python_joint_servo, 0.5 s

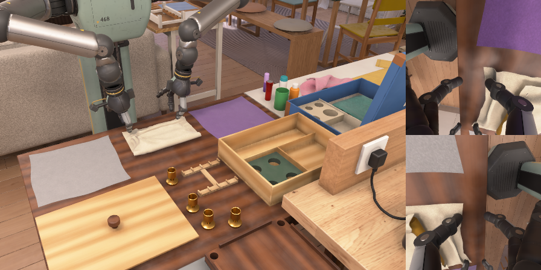R joints 96 40 -110 115 -65 7 -13, 430 -133 822, -12 18 -98, -99 4 13, 35, tips 0 -27 145, 23 101 131, 0 26 146, -23 98 133. L joints 93 28 -106 107 -67 8 -13, 445 59 823, -13 -17 -98, 99 -5 -13, 37, tips 0 29 145, 23 -102 129, 0 -26 146, -23 -102 129. Torso joints 676. Base. Camera 1503 -515 1505, -70 46 -55, 55 83 0
right.servo_j([1.678, 0.701, -1.925, 2.012, -1.135, 0.120, -0.222])
right.gripper.move(0.035)
right.move_thumb(0.000, -0.027, 0.145)
right.move_index(0.023, 0.101, 0.131)
right.move_middle(0.000, 0.026, 0.146)
right.move_ring(-0.023, 0.098, 0.133)
left.servo_j([1.625, 0.489, -1.846, 1.875, -1.171, 0.134, -0.227])
left.gripper.move(0.037)
left.move_thumb(0.000, 0.029, 0.145)
left.move_index(0.023, -0.102, 0.129)
left.move_middle(0.000, -0.026, 0.146)
left.move_ring(-0.023, -0.102, 0.129)
torso.move(0.676)
base.move(0.000, 0.000, 0.000)

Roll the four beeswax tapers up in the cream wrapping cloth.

right.servo_j([1.672, 0.708, -1.923, 2.043, -1.136, 0.111, -0.200])
right.gripper.move(0.036)
right.move_index(0.023, 0.103, 0.129)
right.move_ring(-0.023, 0.102, 0.129)
left.servo_j([1.615, 0.499, -1.845, 1.909, -1.172, 0.125, -0.205])
left.gripper.move(0.035)
left.move_thumb(0.000, 0.027, 0.146)
left.move_index(0.023, -0.102, 0.130)
left.move_ring(-0.023, -0.103, 0.129)
